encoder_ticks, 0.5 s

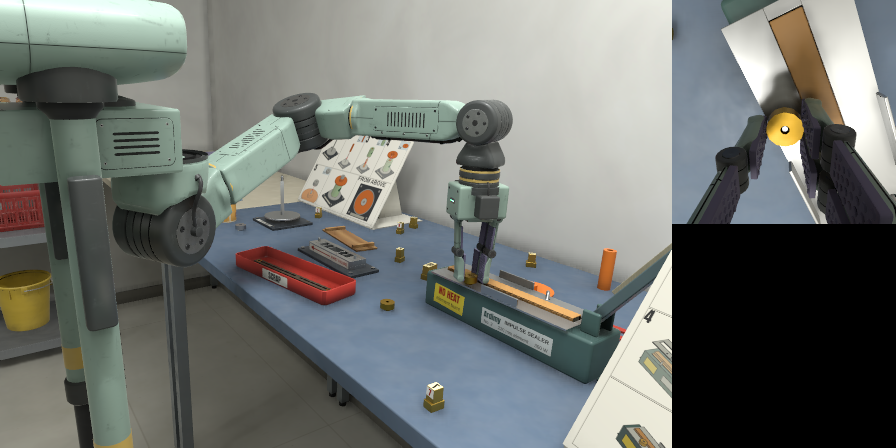R joints -29 111 84 101 68 91 -139, 670 -206 948, 0 0 -100, 91 -41 0, 24. Torso joints 618. Base. Camera 17 -745 1246, 55 79 -27, 82 -56 2
1723,3316,3006,3194,2823,3089,465,24,618,0,0,2048

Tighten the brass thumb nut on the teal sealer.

1735,3238,2944,3194,2885,3161,1188,16,617,0,0,2048
